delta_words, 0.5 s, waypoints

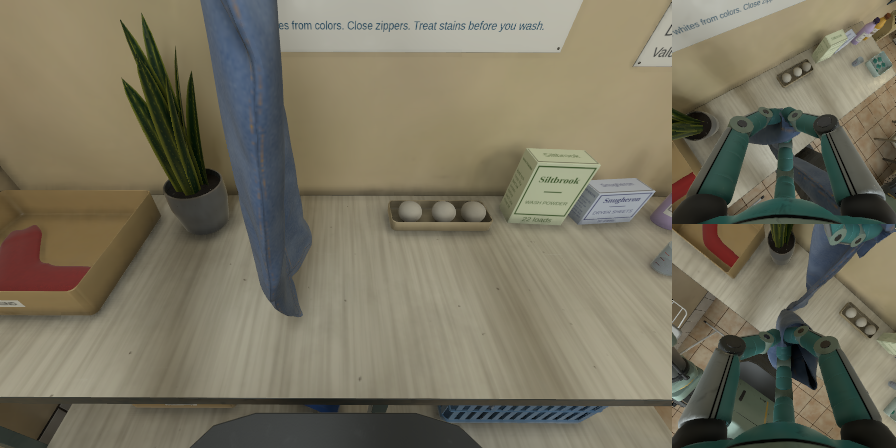R -92 -50 297, -26 89 38, 96 20 20, 2, tips 0 -12 145, 9 1 147, -6 3 147. L -92 -49 478, 49 75 45, 86 -49 -13, 1, tips 0 5 146, 4 -7 146, -13 -5 144. Base. Head 0 42. Camera 1450, 0 67 74, 100 0 0

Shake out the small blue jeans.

R right 34 down 28 tipnear 1 cw 1 tipright 1 open 37t500527482i463483466m536479464 L right 33 down 28 tipnear 3 tipleft 2 open 35t500471478i467523466m530515476 B500500500
